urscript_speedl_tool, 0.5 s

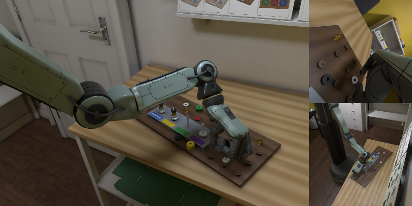R 142 634 591, -26 92 -30, 76 0 -65, 15, tips 23 32 128, 23 81 130, 8 52 90, -13 48 80. Base. Camera 1473, -7 57 82, 99 12 0

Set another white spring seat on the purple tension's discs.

speedl(in_tool([0.018, -0.002, 0.038, 0.00, 0.02, -0.01]), a=5)
rq_move(221)
set_thumb([0.000, 0.000, 0.000])
set_index([0.000, 0.000, 0.000])
set_middle([0.000, 0.000, 0.000])
set_ring([0.000, 0.000, 0.000])
set_base([0.000, 0.000, 0.000])
